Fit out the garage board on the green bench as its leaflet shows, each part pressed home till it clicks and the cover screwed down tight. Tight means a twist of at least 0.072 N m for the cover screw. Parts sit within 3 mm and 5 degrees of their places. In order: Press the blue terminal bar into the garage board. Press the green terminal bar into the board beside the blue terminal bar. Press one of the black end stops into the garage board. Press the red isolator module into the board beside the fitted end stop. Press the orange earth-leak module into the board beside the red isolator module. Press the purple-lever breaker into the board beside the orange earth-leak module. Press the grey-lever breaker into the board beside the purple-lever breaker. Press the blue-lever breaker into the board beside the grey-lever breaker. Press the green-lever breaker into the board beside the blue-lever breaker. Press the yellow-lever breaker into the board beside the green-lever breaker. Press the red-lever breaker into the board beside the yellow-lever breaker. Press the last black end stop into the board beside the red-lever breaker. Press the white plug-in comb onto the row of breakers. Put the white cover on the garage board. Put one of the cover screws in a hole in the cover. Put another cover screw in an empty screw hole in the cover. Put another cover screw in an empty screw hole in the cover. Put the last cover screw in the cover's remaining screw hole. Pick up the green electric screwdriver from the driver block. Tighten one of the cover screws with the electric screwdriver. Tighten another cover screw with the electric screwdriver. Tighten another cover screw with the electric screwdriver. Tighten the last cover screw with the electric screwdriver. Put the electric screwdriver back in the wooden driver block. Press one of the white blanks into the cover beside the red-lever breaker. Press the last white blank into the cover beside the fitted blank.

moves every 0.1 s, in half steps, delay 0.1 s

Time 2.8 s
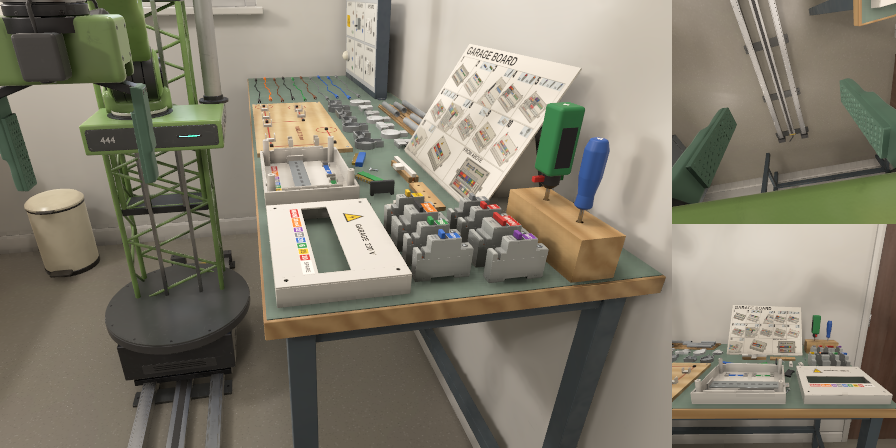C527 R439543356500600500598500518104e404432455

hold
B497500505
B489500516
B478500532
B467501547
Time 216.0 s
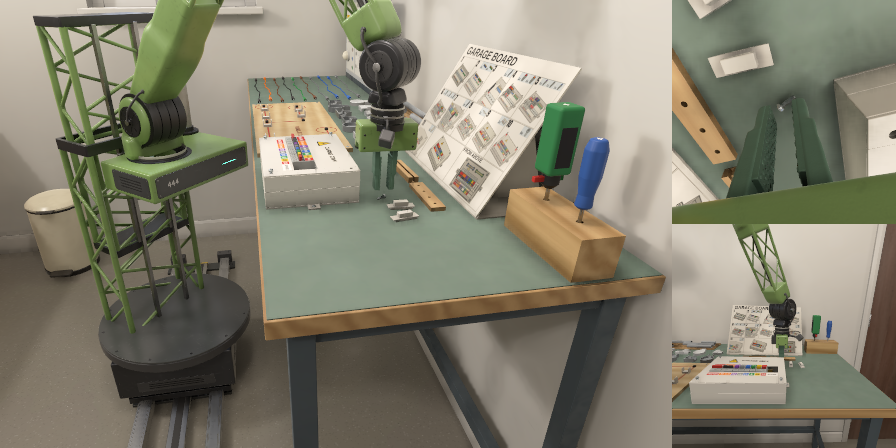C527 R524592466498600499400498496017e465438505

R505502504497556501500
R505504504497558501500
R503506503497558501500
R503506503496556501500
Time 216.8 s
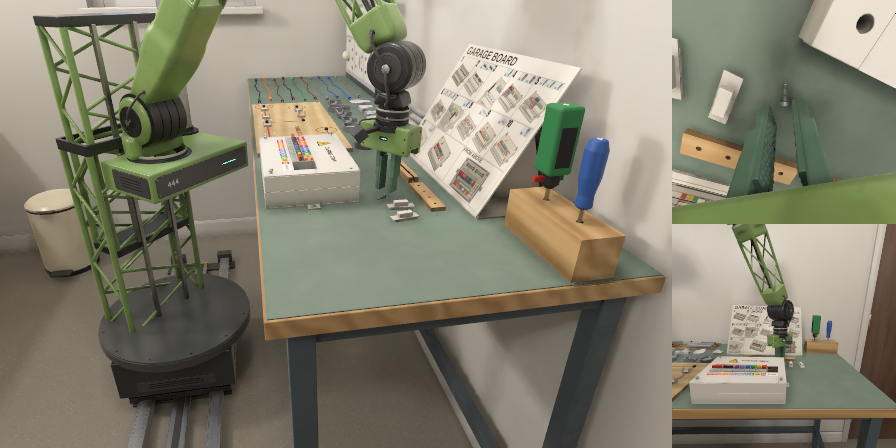C527 R525594467495600498432499573017e468440506

R503504503497532501500
R503506503498520499500
hold
R500500500500502500500
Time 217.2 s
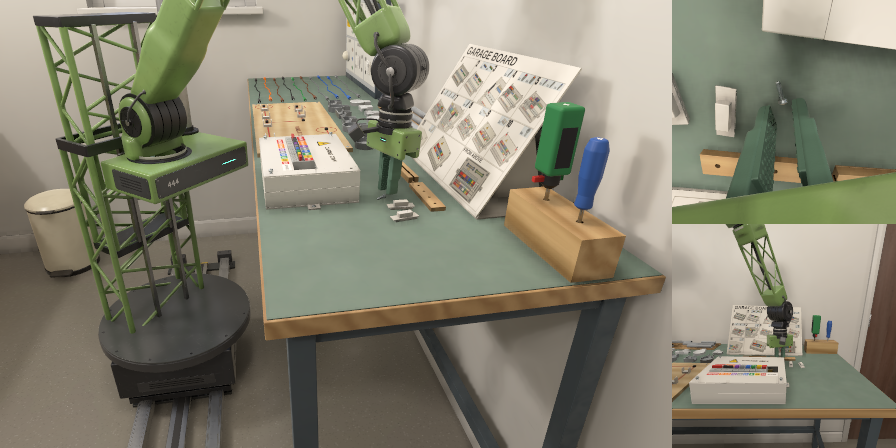C527 R526595468495600497449500586017e469441506

hold
hold
R500508500500498500500
R497514501500496500500
R498516499500496500500
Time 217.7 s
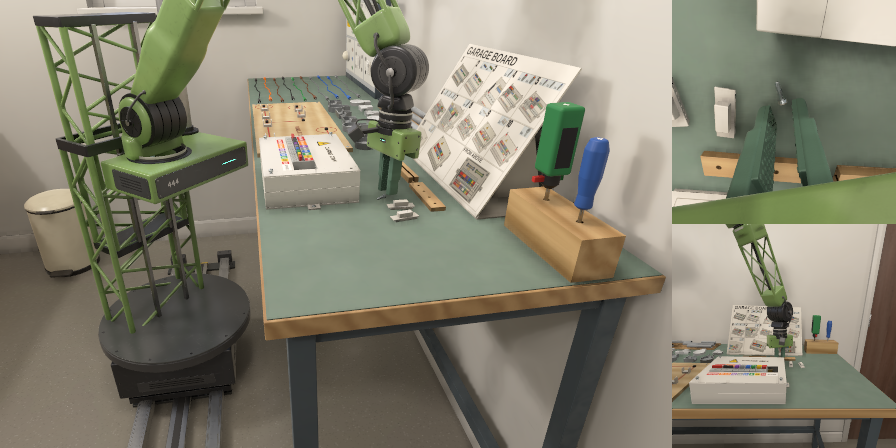C527 R526596468494600497448500586017e470441506

R498514499500496500500
hold
hold
hold
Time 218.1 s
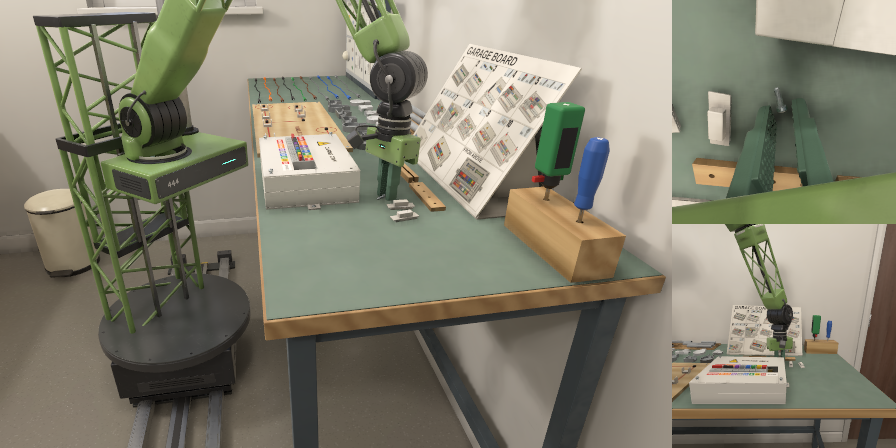C527 R526598468495600497447500585017e470442505

R500504500500500500483
hold
hold
R499500502
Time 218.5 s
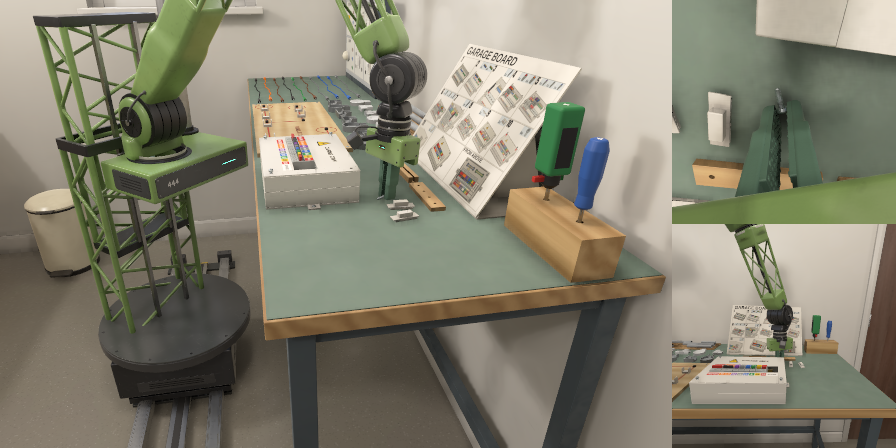C527 R526599467495600497447500585008e471442505

hold
hold
hold
hold
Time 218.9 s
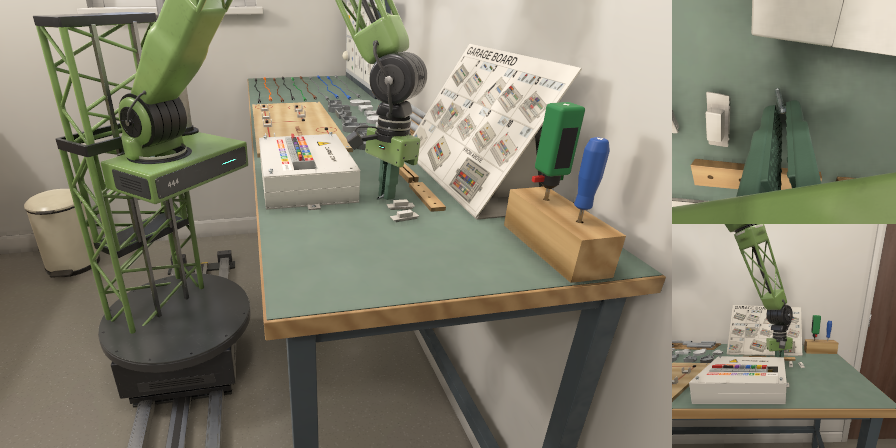C527 R526599468495600497447500585007e471442505

R500488500
R500474500502498501500
R499466502511492500500
R498468506520488497500
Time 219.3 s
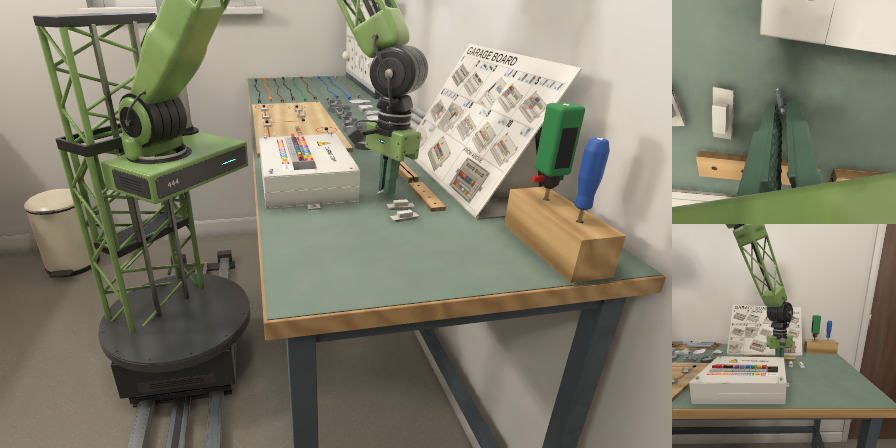C527 R525594468495600500444497583007e468440506

R498472506529484495500
R497474508532480492500
R495476509535478491500
R490470509540476489500
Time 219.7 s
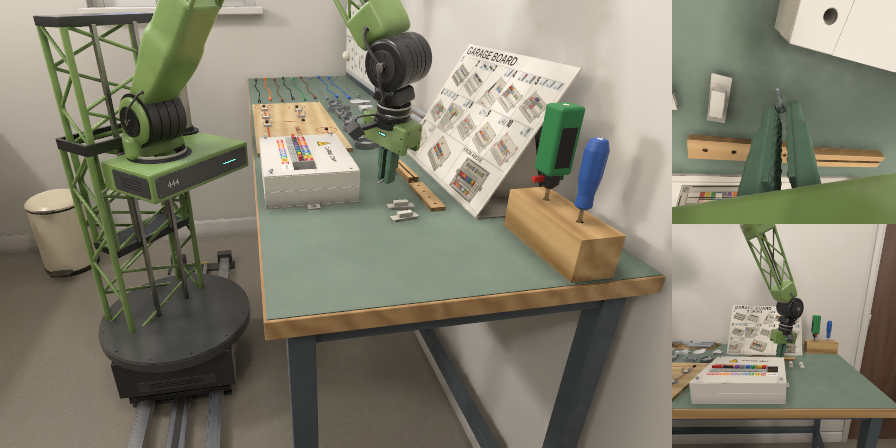C527 R525589469498598519434484574007e465440502

R491470507543474486500
R487470506546474482500
R483468507550472479500
R479464505554472474500
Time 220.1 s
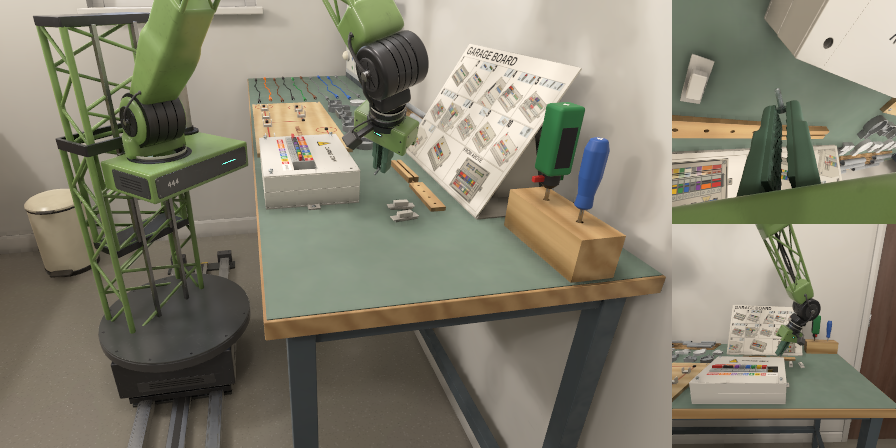C527 R522581471502584554417471548007e461443489

R473464503555474471500
R470464500556474467500
R469466498558476463500
R468468495556482462500
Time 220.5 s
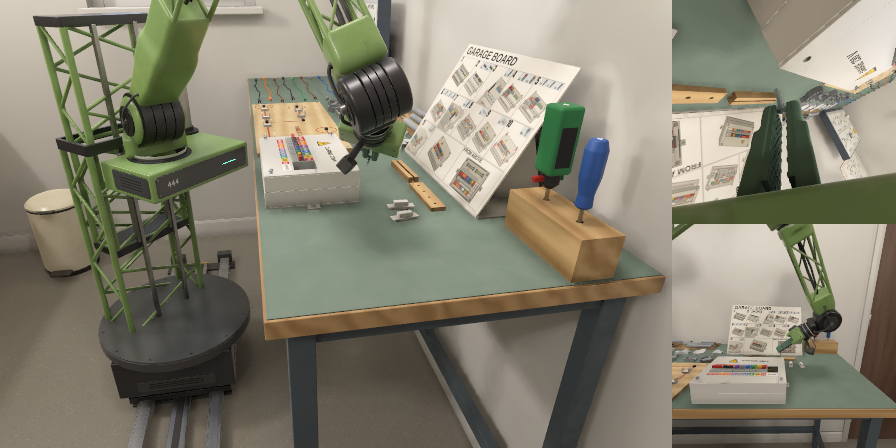C527 R517574472506559581405478523007e459449478

R468472493548486466500
R470478494540490472500
R474494495528494480500
R479508495517496489500
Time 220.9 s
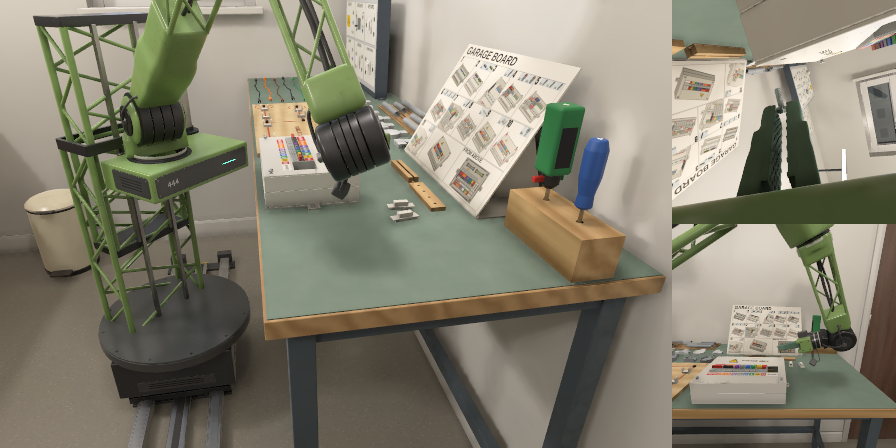C527 R510568470508526596400498509007e459461463

R488516498
R496520499503500499500
R499514502500500500500
R500506500
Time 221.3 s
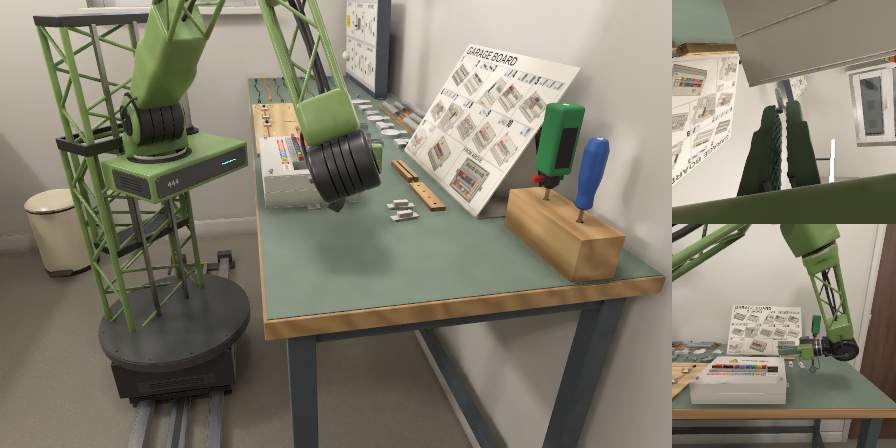C527 R508572469508522597400500508007e460464460

hold
hold
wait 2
R498502499
R498506499499500497500
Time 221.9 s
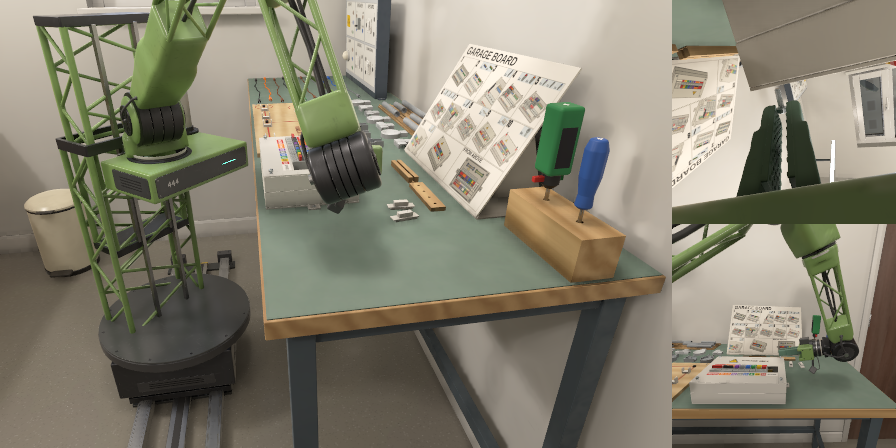C527 R508572470508522597400500508007e460464460

R498508499
R500508500
R500508500
R500506500
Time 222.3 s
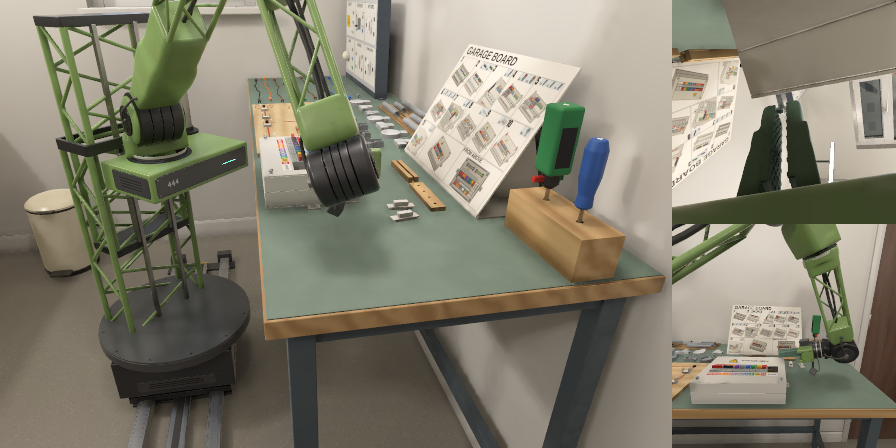C527 R508573469508523597400501508007e460465460

R500506500
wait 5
R502504501
R500504500
R499504497
R498502499
hold
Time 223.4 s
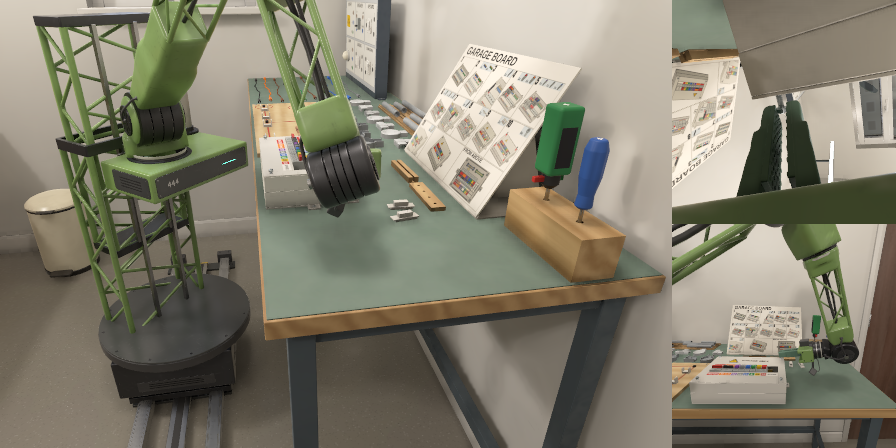C527 R508573469508522597400501508007e460465459

R499504502
R499504504
R499504502
R503502503
hold
R504504501
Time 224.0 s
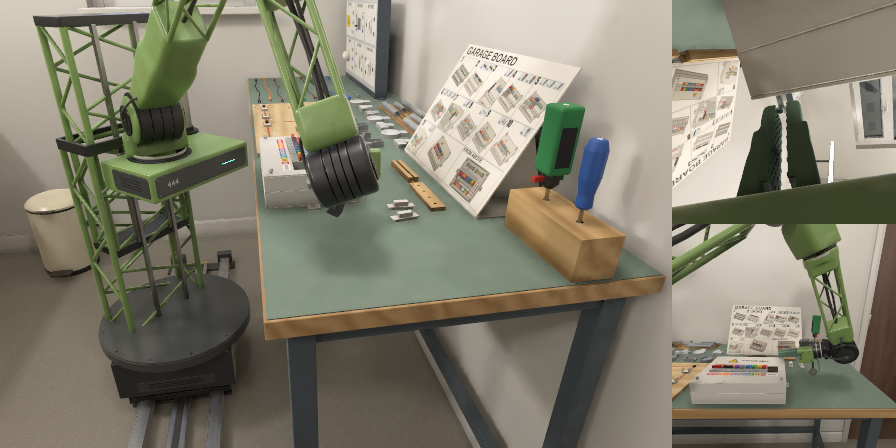C527 R508574470508523597400501508007e460465460

R501502498
R499502497
R498502499
R500504500500498500500
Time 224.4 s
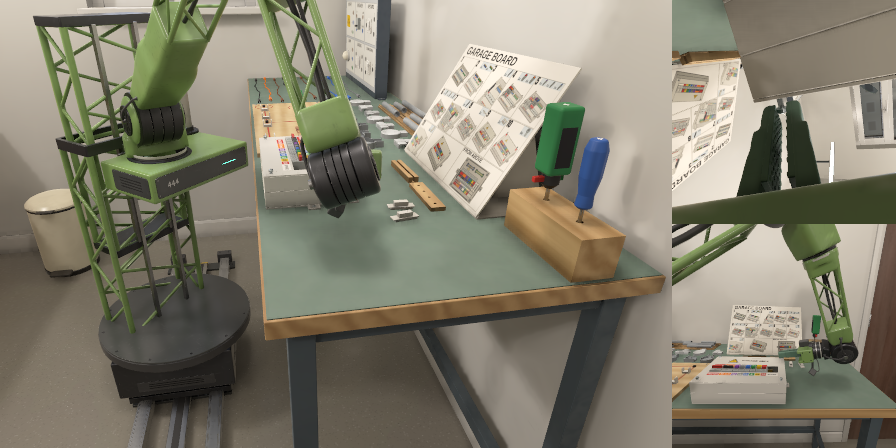C527 R508574470508523597400501508007e461465460

R500504500
R500504500497500501500
R500504500
R500504500497500501500
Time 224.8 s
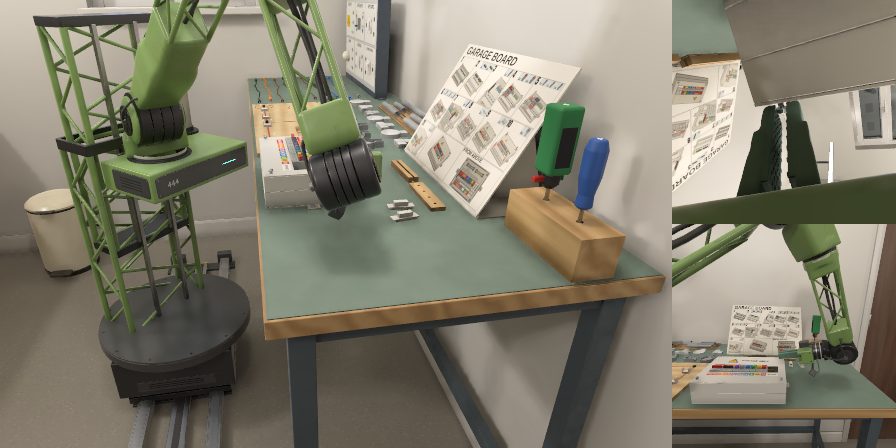C527 R508575470507524597400500508007e461465460

R501506498
R501504498498500499500
R500504500496500499500
R500504500
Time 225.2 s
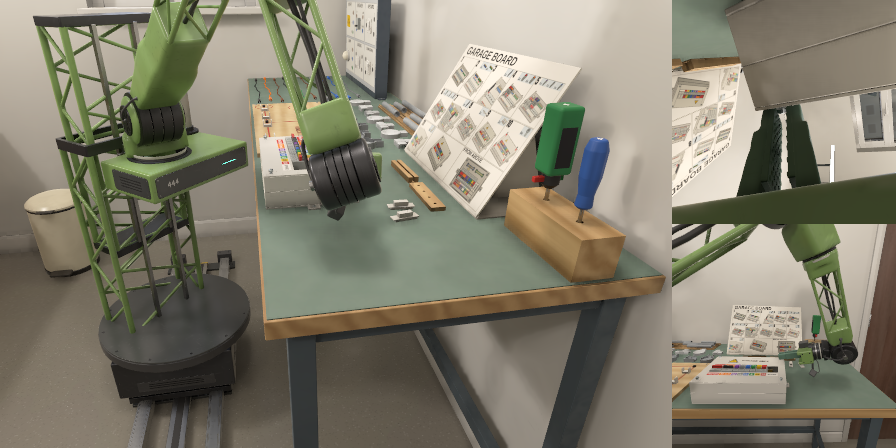C527 R508576470507525597400500507007e461465460

R500504500497500501500
R500506500
hold
hold
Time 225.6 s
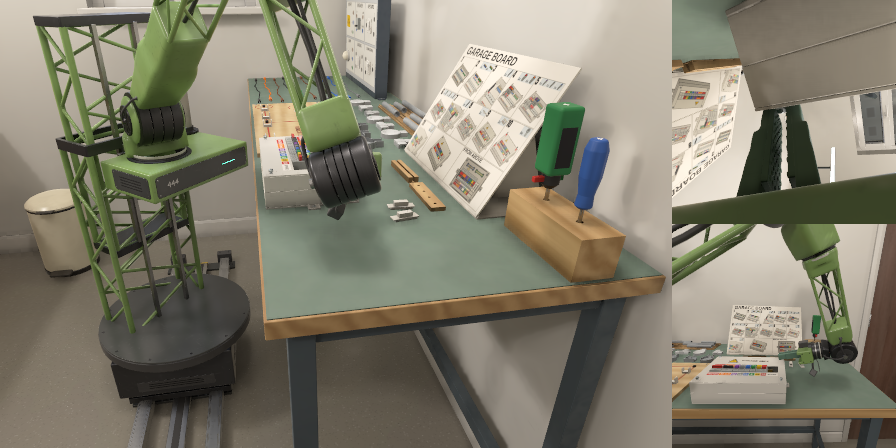C527 R508576470507526596400500507007e461465460

R500506500497498501500
hold
R500504500
R500500500500500500500
hold
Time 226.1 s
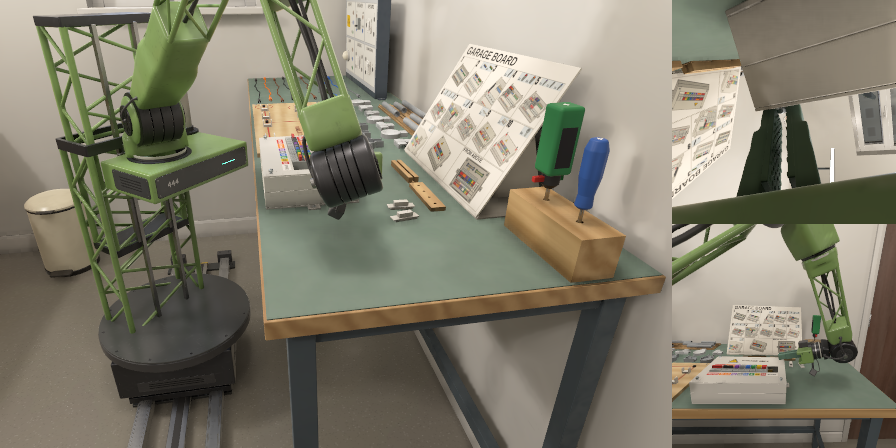C527 R508576470506526596400500506007e461465460

hold
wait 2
R500500500500500500510
hold
hold
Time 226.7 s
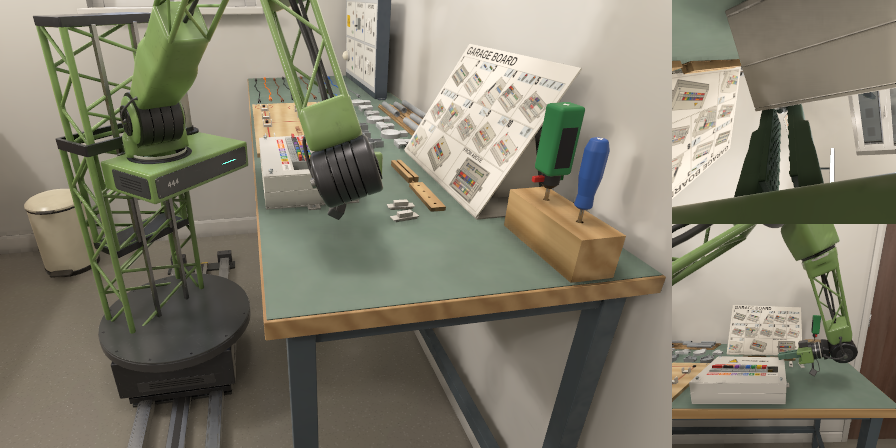C527 R508576470506526596400500506018e461465460

hold
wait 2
R500486500
R505470498
R523460489497502503500
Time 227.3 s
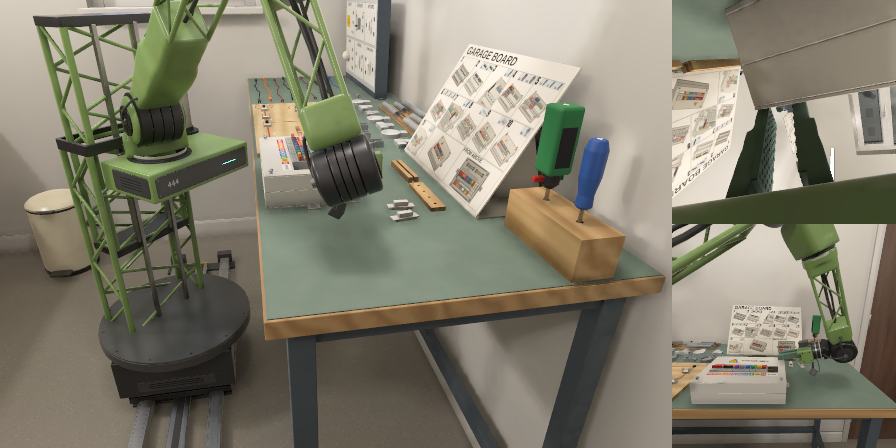C527 R508575470506526596400500506018e461464461

R546458478492504510500
R561456471482506521500
R572458464472510532540
R575462463463516538500
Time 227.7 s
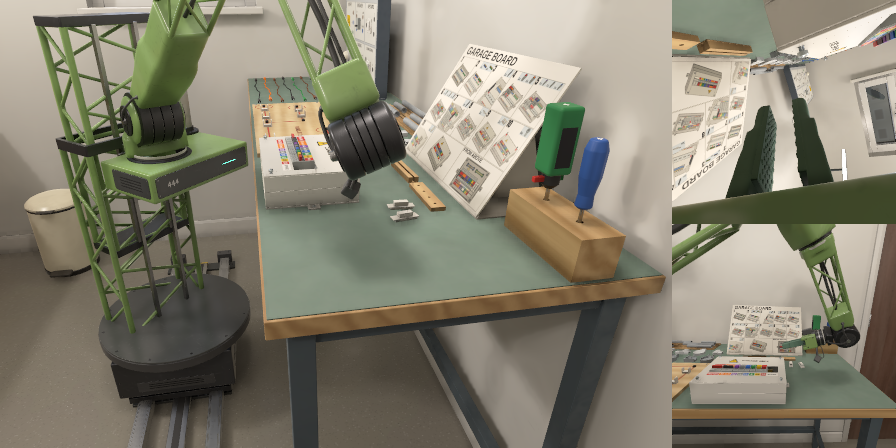C527 R518564464505537593401489510018e461458468

R573468462461522539500
R571468461461526537500
R572470458462528535500
R572470458461530533500
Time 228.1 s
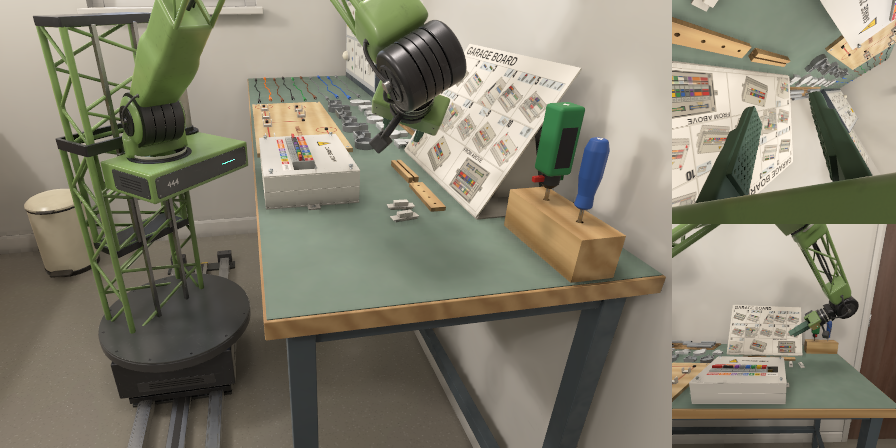C527 R532558457505560580409469529053e463454474

R572468460459532532500
R572470458460534530500
R573470456459536526500
R574470454460538524500
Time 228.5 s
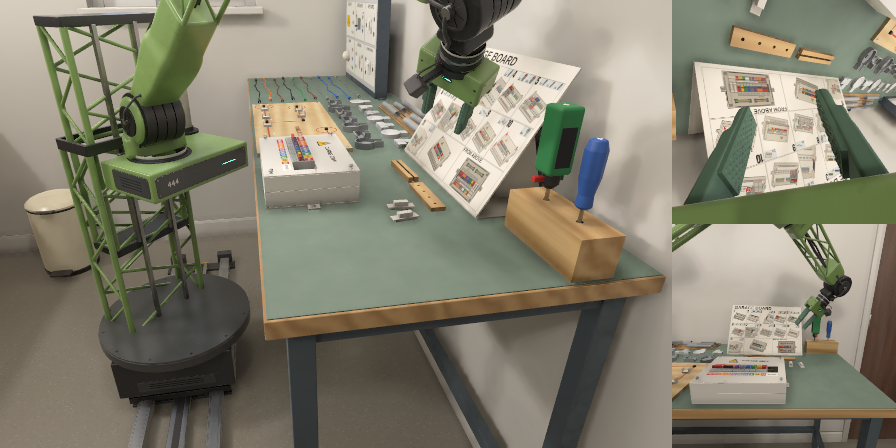C527 R550550446503584554432463563058e468452483

R574468454458538521500
R574470452458540517500
R574468452459542513500
R576470453461540509500
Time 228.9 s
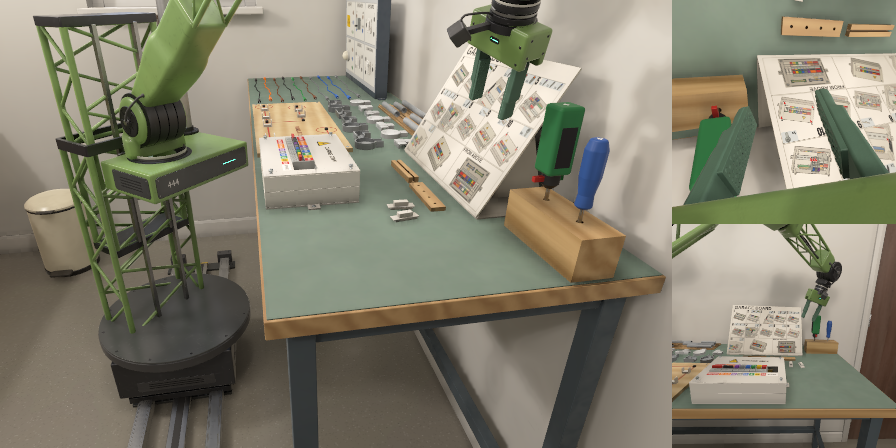C527 R566542436502597525459477588058e476456488

R578474453463536508500
R572478458473528505500
R564490463482518502500
R545506476489508500500
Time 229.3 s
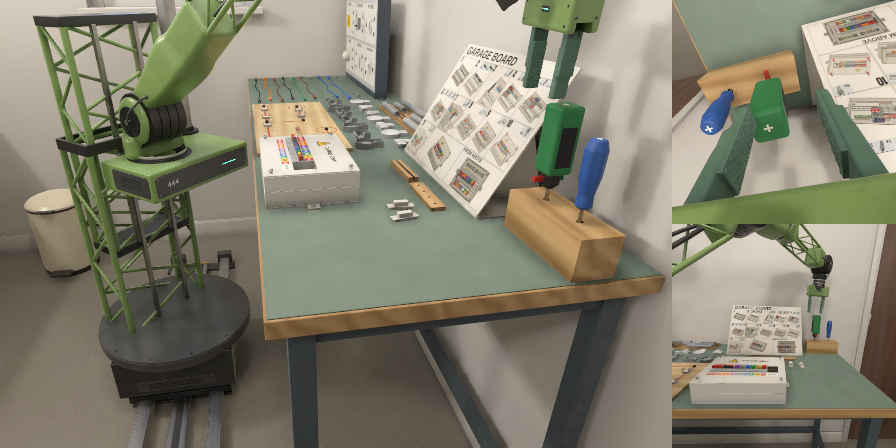C527 R582536426500600503482497598058e488466488

R526514488
R508510494498502499500
R503506497
hold
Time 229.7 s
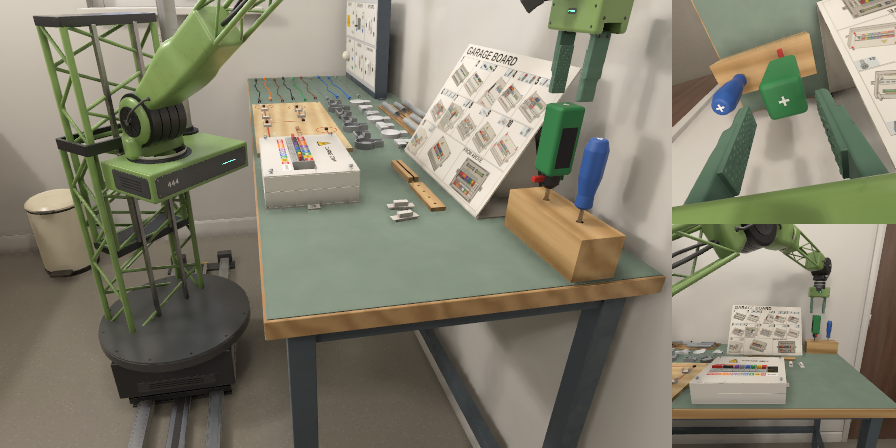C527 R587538424500600499485501599058e491469488

hold
hold
hold
R497510501503494499500
R495524502503492499500
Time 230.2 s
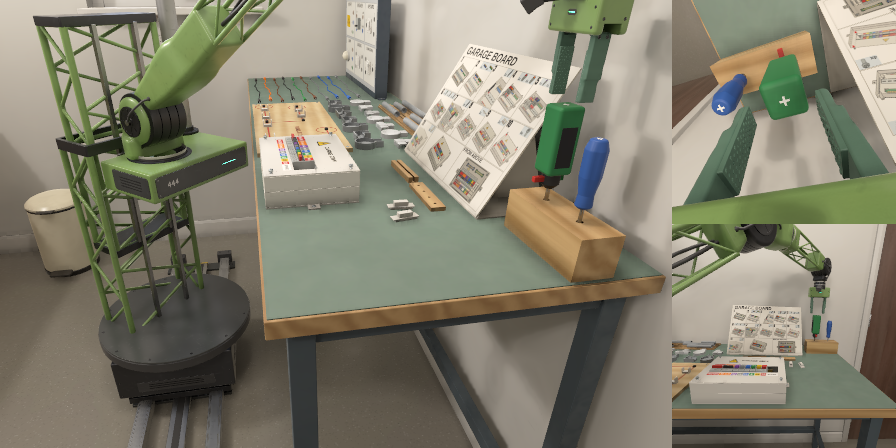C527 R587538424500600499485501599058e490469488

R496544501502494501500
R499560502
R500566500
R500556500
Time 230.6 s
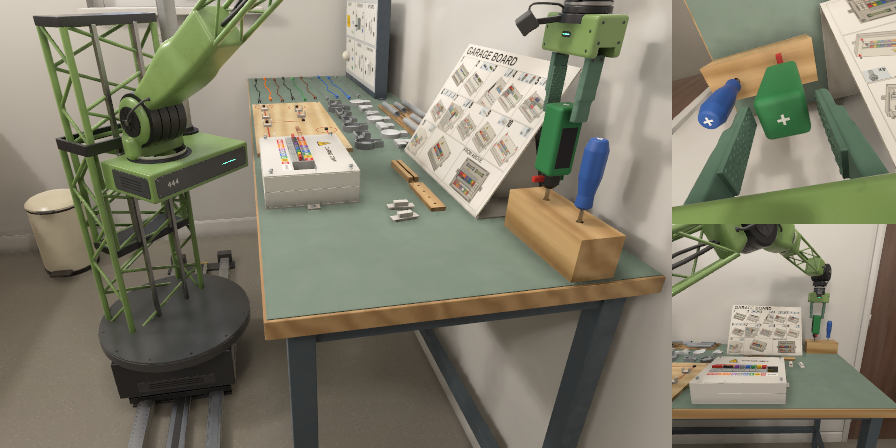C527 R586549424500600501481499598058e491470487

R500540500
R500526500
R500510500
hold
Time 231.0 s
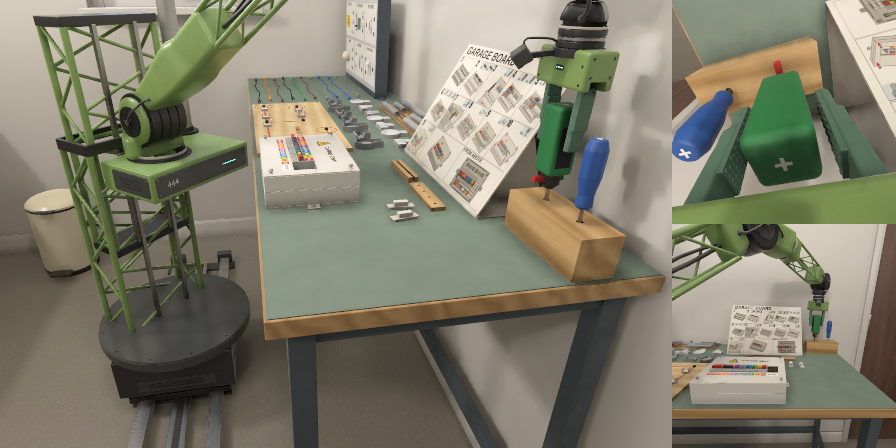C527 R586556424500600501481499598058e492472486

R500500500501500498476
hold
hold
hold
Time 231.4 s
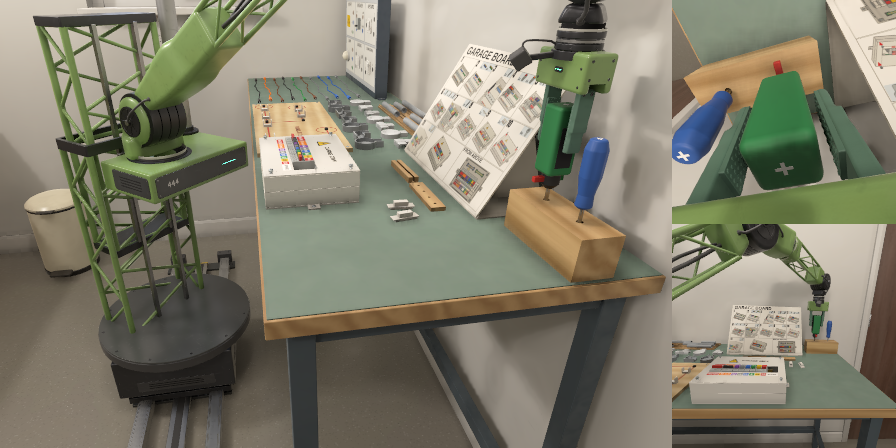C527 R586556424501600501481499598044e491471486

hold
hold
R500500500500500500491
hold
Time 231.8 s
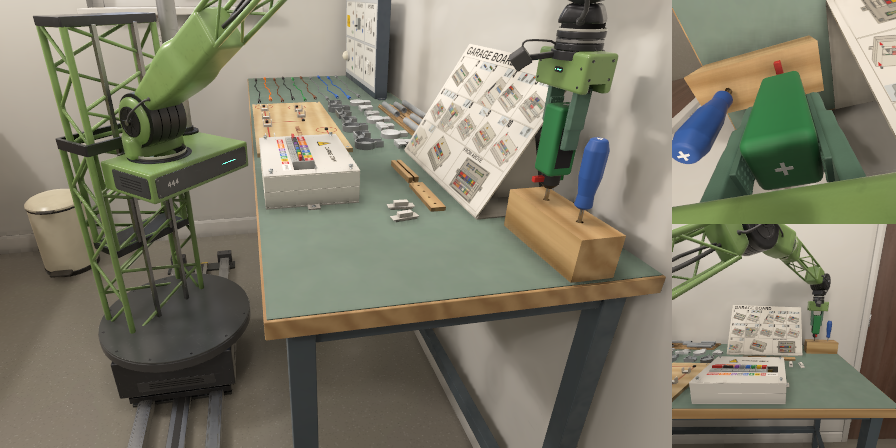C527 R586556424501600501481499598041e491471486

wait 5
R500486500
R500466500
R500438500
R500420500
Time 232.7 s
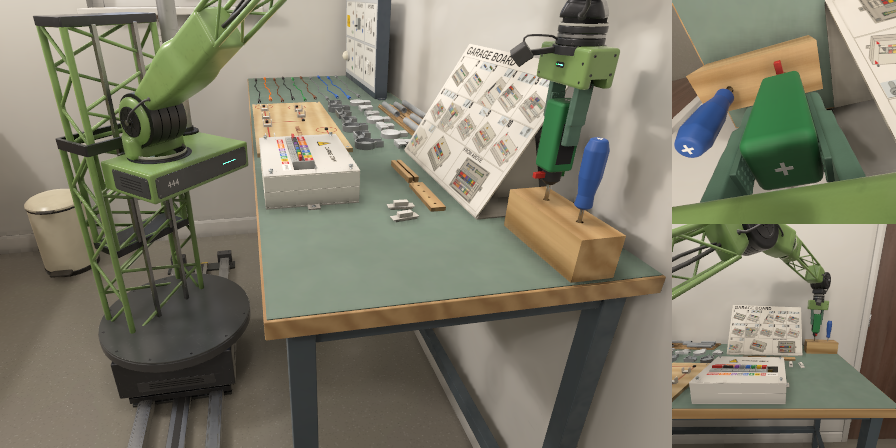C527 R586552424501600501481499598041e491470487

R495428502
R487446508
R458464521
R429474534
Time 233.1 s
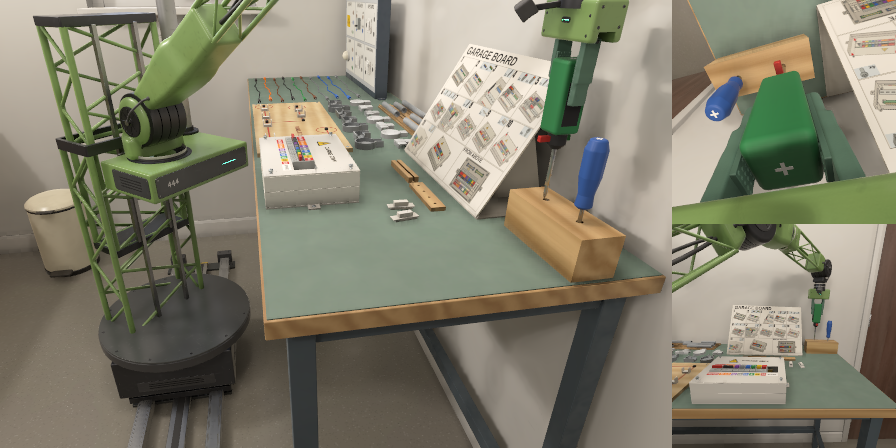C527 R584538426501600501481499598041e486463490

R405476547
R396484554
R389488556
R386488557499500502500
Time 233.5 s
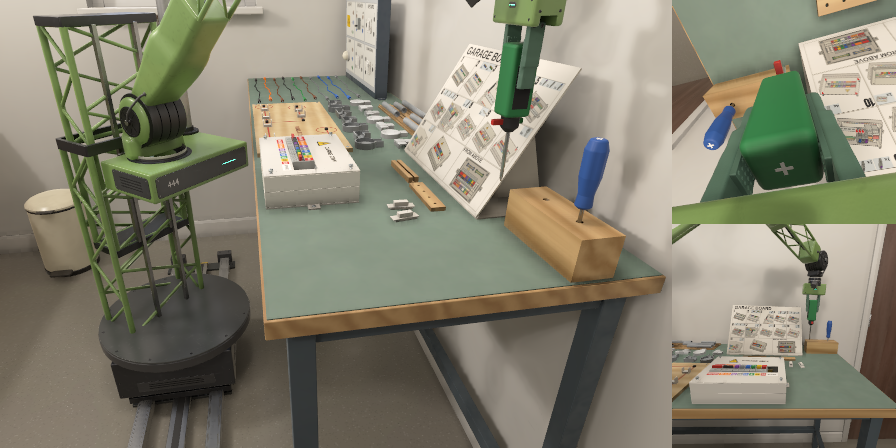C527 R563535436501600500481500598041e467442500

R386490559
R388488560
R386490557501500503500
R386494557
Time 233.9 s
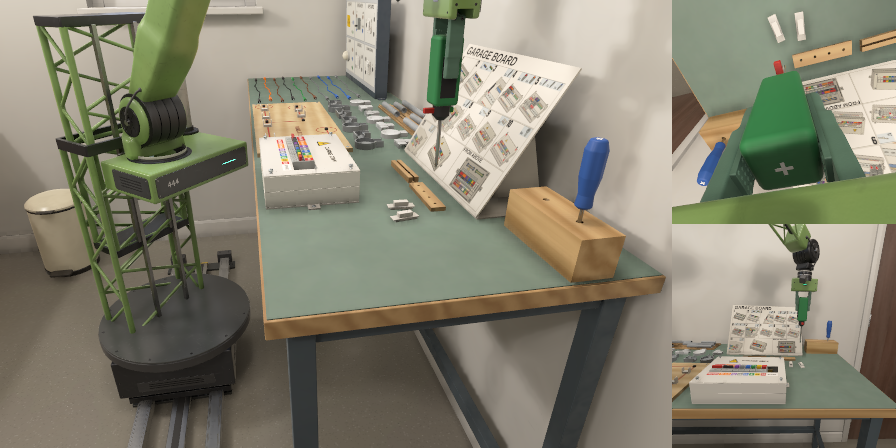C527 R538533449501600500481500598041e447426512

R391496557
R397498553
R415504542
R436510532
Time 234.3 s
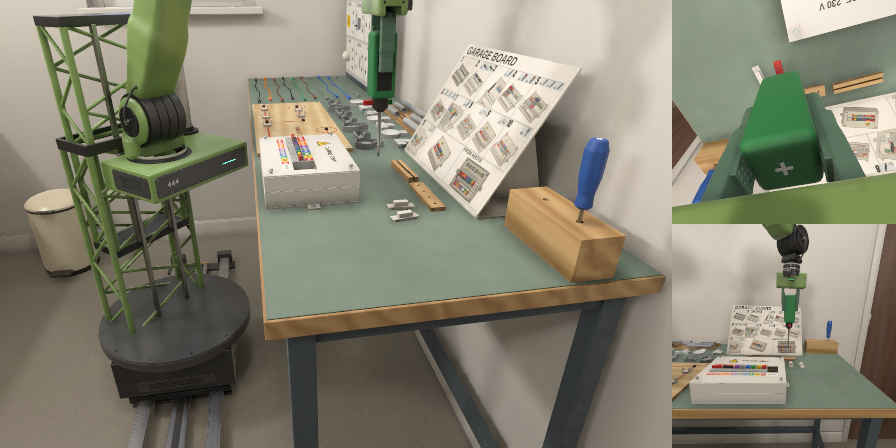C527 R514533461500600500481500598041e430416522

R465516520
R487516508
R500510500
hold
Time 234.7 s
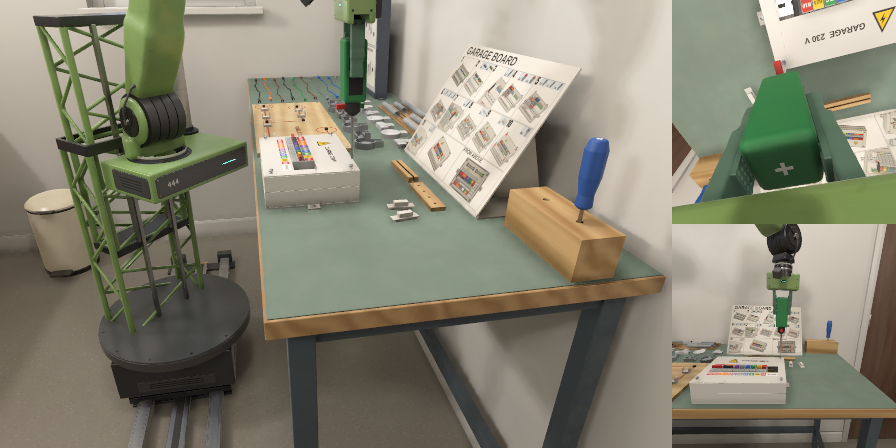C527 R508537464500600500481500598041e428415524

R500498500
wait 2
R498504499
R498510499
R498512499
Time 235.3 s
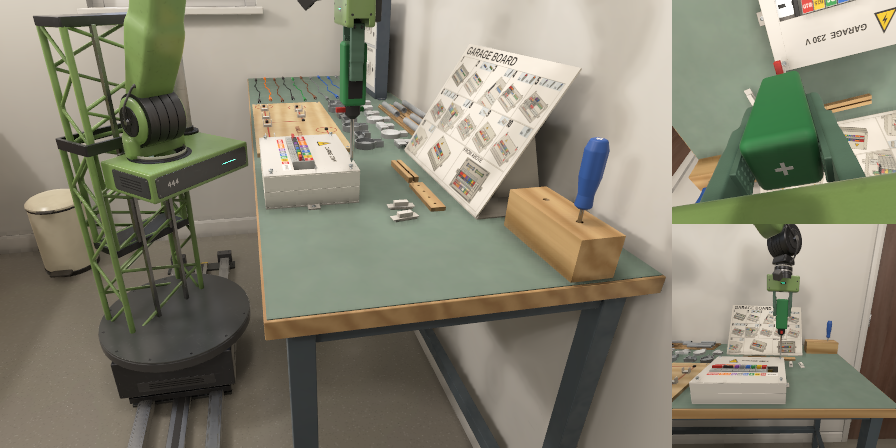C527 R507538464500600500481500598041e428415523

R500512500
R500512500
R500518500
R500518500500502500500
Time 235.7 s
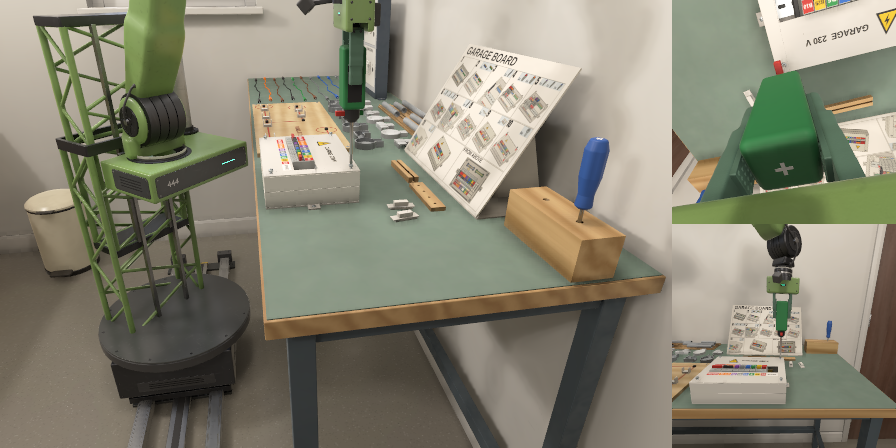C527 R507539464500600500481500598041e429415523

hold
R501518498500500500500
hold
hold
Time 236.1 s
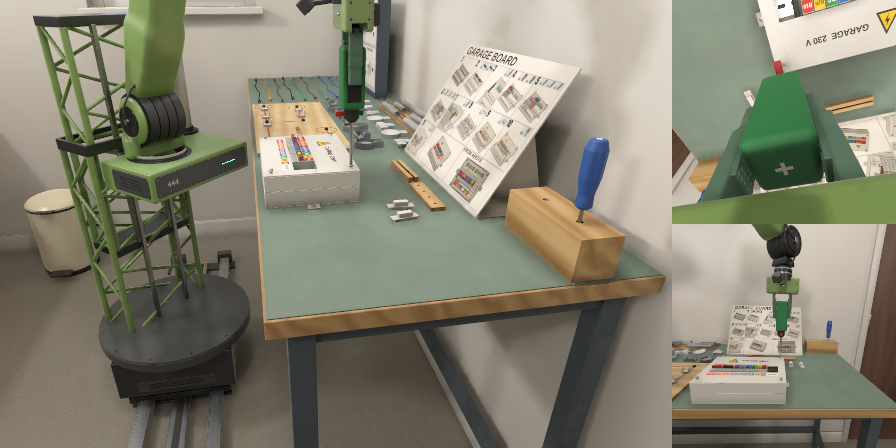C527 R507539464500600500481500598041e429415523

R503518499
hold
hold
hold
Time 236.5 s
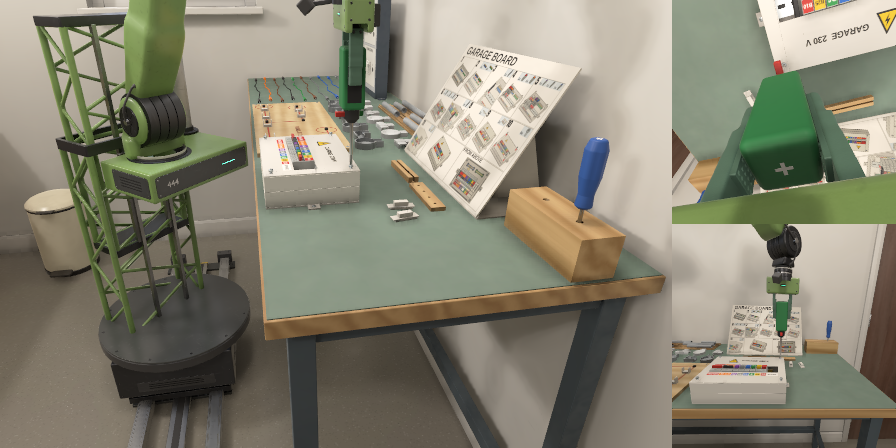C527 R507540464500600500481500598041e429415523

R501518498
hold
hold
hold
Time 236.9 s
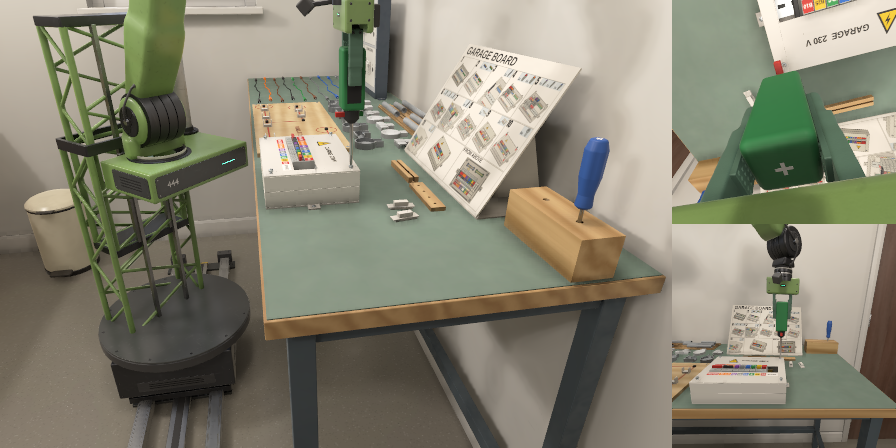C527 R507540464500600500481500598041e429415523

hold
hold
hold
hold
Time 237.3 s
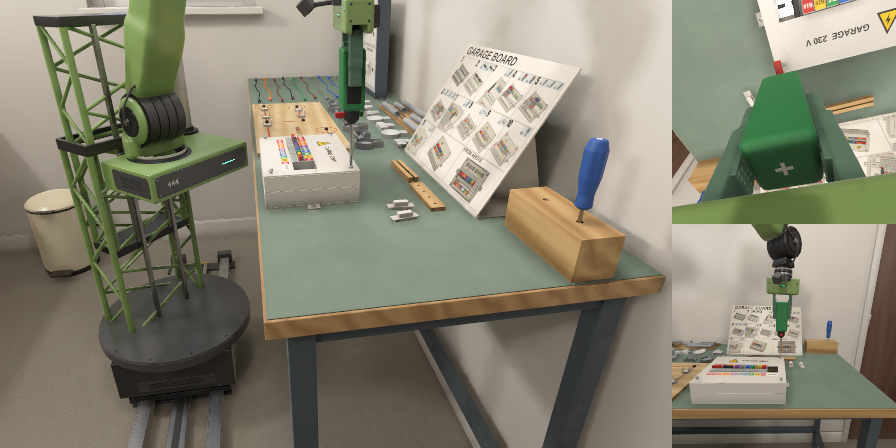C527 R507540464500600500481500598041e429415523

R502516501
hold
R501516498
R501516498
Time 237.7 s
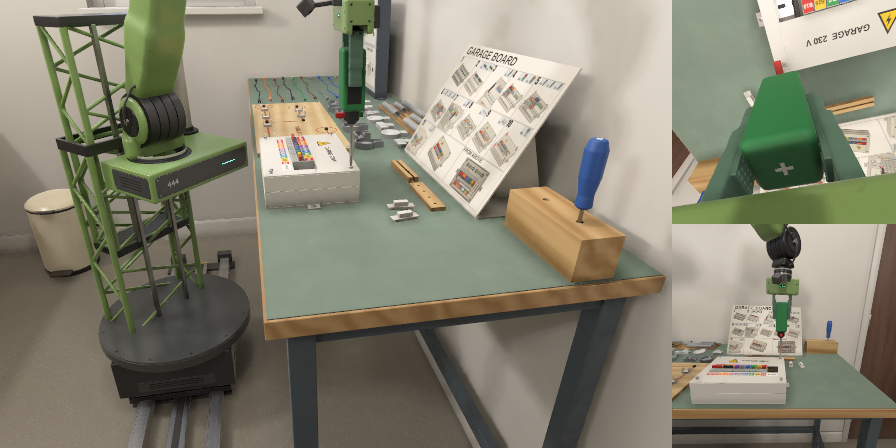C527 R507540464500600500481500598041e429415523

hold
hold
hold
hold
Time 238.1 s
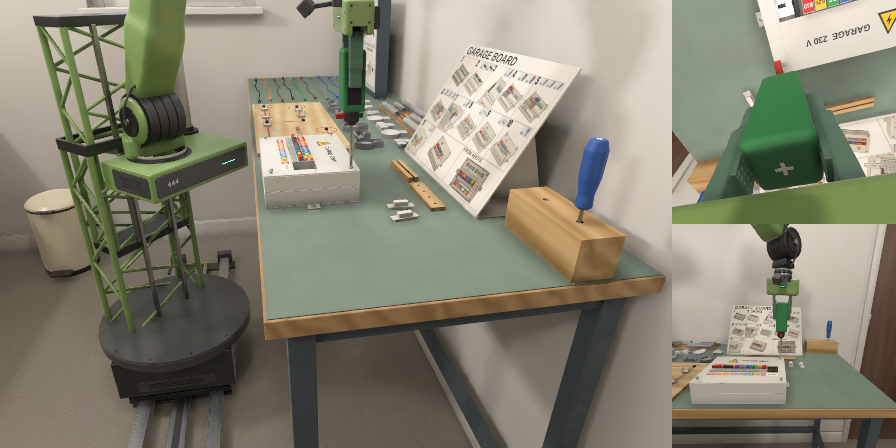C527 R507541464500600500481500598041e429416523

hold
hold
hold
hold
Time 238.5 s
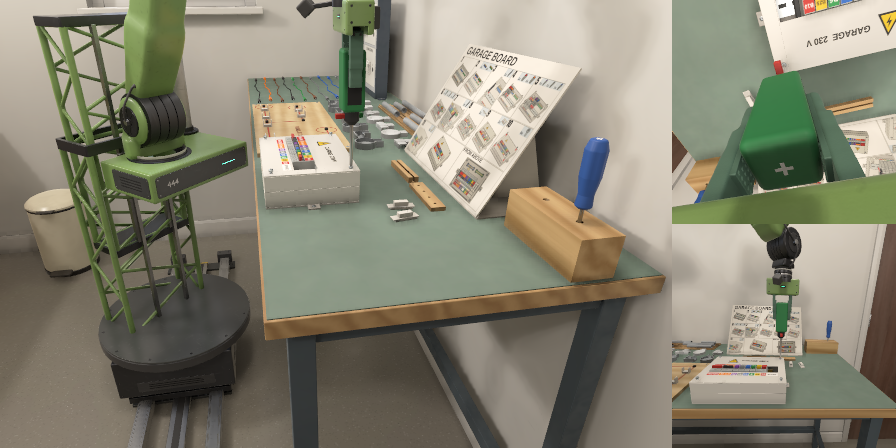C527 R507541464500600500479500598041e429416523

hold
hold
R501516498
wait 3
R500500500
R498484499
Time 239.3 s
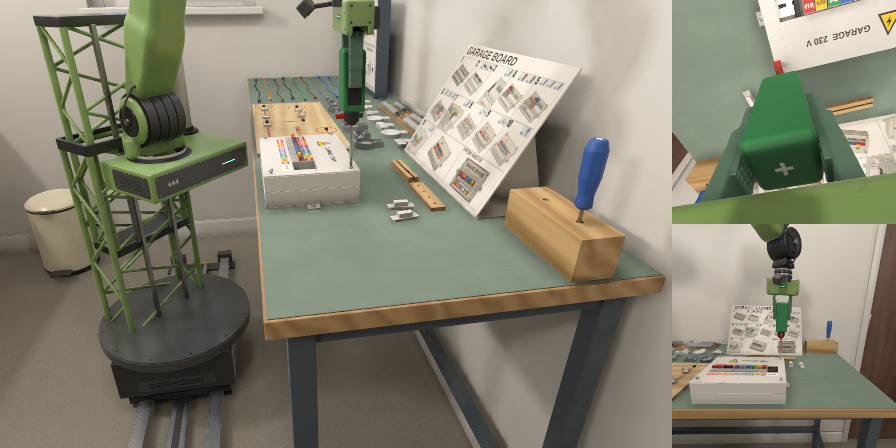C527 R507541464500600500480500598041e429416523

R482470496
R457456491
R414448485
R392474481499498502500
